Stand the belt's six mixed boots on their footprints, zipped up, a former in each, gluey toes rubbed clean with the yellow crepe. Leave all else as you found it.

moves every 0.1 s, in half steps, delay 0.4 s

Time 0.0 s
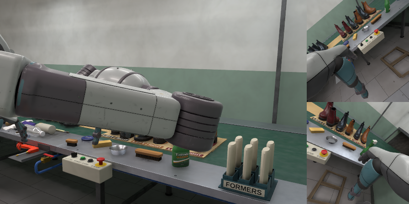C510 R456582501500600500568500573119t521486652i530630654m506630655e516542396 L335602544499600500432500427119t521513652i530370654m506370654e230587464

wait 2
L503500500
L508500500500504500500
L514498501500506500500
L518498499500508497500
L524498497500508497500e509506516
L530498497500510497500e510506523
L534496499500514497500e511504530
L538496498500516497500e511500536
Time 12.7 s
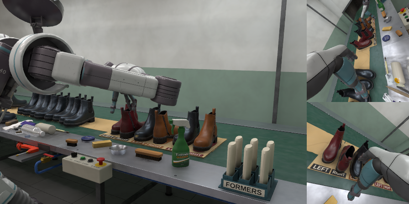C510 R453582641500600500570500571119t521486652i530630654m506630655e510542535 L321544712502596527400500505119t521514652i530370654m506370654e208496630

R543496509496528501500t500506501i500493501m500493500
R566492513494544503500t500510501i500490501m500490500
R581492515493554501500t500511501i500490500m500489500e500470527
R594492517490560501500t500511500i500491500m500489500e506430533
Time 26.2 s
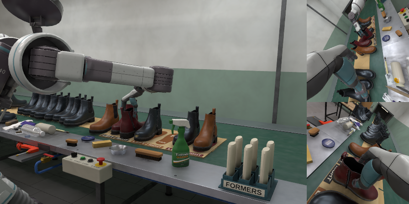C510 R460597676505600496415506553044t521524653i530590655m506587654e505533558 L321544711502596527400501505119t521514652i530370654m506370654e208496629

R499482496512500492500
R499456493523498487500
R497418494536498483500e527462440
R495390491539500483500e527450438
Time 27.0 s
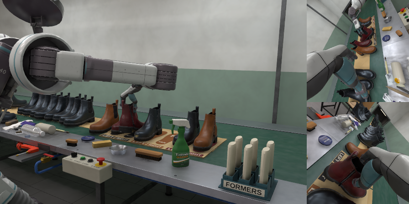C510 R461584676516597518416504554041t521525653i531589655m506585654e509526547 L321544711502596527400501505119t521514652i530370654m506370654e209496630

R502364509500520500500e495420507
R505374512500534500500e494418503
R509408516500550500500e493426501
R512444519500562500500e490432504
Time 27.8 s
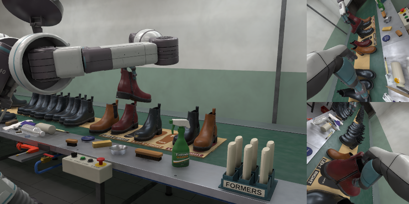C510 R463537678524596515439503579041t521525653i531589655m506585654e509498546 L321544711502596527400500505119t521514652i530370654m506370654e208496629

R515494522500568497500e474458543
R515498522500568497500e469464552
R516502523499568499500e465468559
R516498523500568497500e462470562
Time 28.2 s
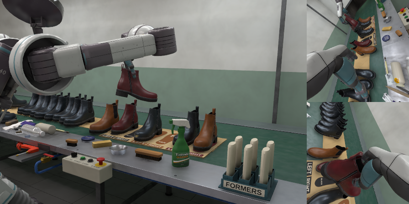C510 R466536682528596501483503599041t521525653i531589655m506585654e505488552 L321543711502596527400500505119t521514652i530370654m506370654e208496629

R517498522500568497500e459474565
R516498521497568497500e454478569
R517500522497568497500e450482573
R517500522497568497500e449486571
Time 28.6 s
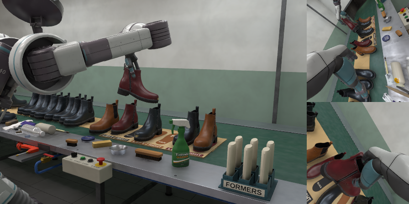C510 R469535686525596488531504595041t521525653i531589655m506585654e499482563 L321544711502596527400500505119t521514652i530370654m506370654e208496629

R519500521499568499500e449494571
R519502521499568499500e447500570
R519502521497568497500e444506570
R518502519497568497500e443512571
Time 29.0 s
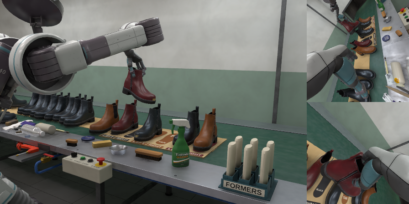C510 R472535690516596477572504569041t521525653i531589655m506585654e490478577 L321544711502596527400500505119t521514652i530370654m506370654e208496629

R519504518496568498500e436504569
R519504518496568498500e425484563
R519502518499568499500e423490564
R518504516499568499500
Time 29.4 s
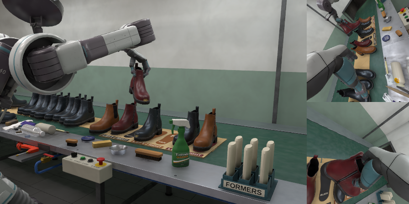C510 R476535694504596472596504527041t521525653i531589655m506585654e480479590 L321544711502596527400500505119t521514652i530370654m506370654e208496630

R519536515497566500500e433544566
R519564515497562500500e432548562
R514600512499544499500e457564548
R505620506499524499500e490584528 Le499506499
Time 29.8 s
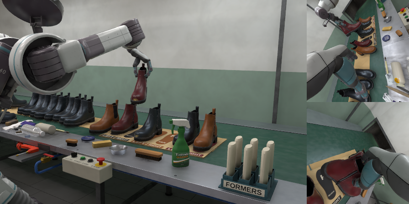C510 R479537698489596473597505478041t521525653i531589655m506585654e466480603 L321544711502596527400500505119t521514652i530370654m506370654e209496630

R501624499499510499500e515596511
R503604497e517580504
R502590496e513572502
R497570500e506560503
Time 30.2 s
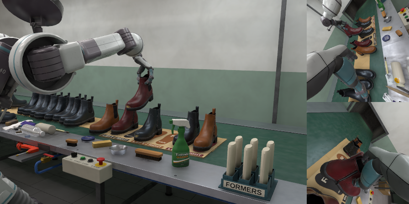C510 R481556701481595477585504448041t521525653i531589655m506585654e458494613 L321544711502596527400500505119t521514652i530370654m506370654e209497630

R497544500
R497530500t505534490i498475493
R500510500
hold
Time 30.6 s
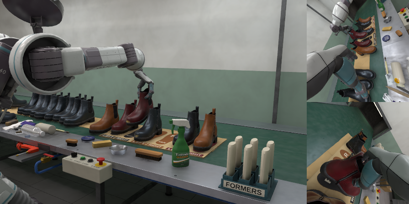C510 R482575701481596477584504446041t521525653i531589655m506585654e461509614 L321543711502596527400500505119t521514652i530370654m506370654e208496629

hold
hold
hold
R490510492488498505500e477504513
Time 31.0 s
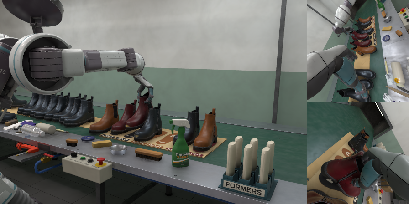C510 R481579701481596477584504446041t523525653i530590655m506585654e461512614 L321544711502596527400500505119t521514652i530370654m506370654e208496630

R481524485478498509500t502534490e452504527
R471540483473496511500e430510539
R471542483471496510500e417520540
R479544489480498508500e429536532
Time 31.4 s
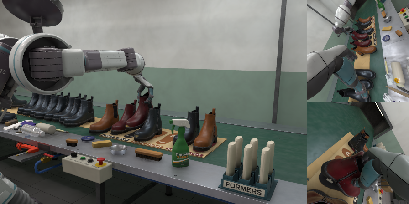C510 R481580700480595475584504447041t523525653i530590655m506585654e460512615 L321544711502596527400500505119t521514652i530370654m506370654e208496630

R490546495490500504500e458548516
R499542496e481542503
R500532497e490532501
R501516499e492518500
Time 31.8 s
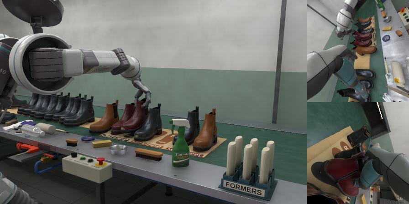C510 R475589696474587459585501448041t523525653i530589655m506585654e446516622 L321544711502596527400500505119t521514652i530370654m506370654e208496630

R499518499
hold
R499506499t501534490m501492498
hold
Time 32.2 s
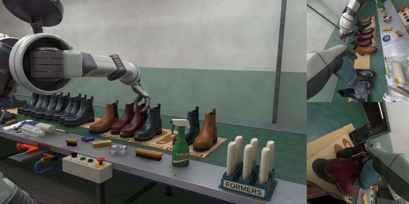C510 R475596696473587458585501448041t523525653i530589655m506585654e443523623 L321544711502596527400500505119t521514652i530370654m506370654e208497630

hold
R497500500t500531492i499478494m500493498
R497502500t500514497i499490498m500497499
R499500499t501500500i501500500m500499500
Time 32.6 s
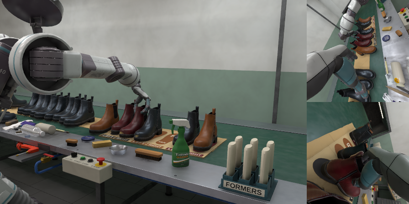C510 R475597696473587457585500448041t523525653i530589655m506585654e442525624 L321544711502596527400500505119t521514652i530370654m506370654e208496630

R499496499t501499500i500501500m500501500
R499494499
R500486500t499500500i500501500m500501500
R500466500t499499500i500501500m500502500e509464498
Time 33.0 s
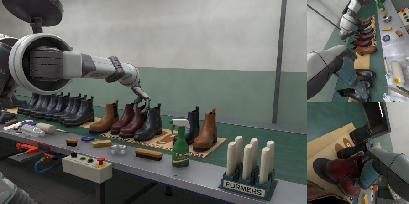C510 R475597696473586457585500448043t523524653i530590655m506585654e442525624 L321544711502596527400500505119t521514652i530370654m506370654e208496630

R501442501t499495500i500505500m500507500e510442496
R506412497501500499500t499494500i500508500m500511501e517418495
R515398492t499492500i500510500m500513501e525406483
R548416473507500499500t499492500i500510500m500512501e568408459 Le500494500
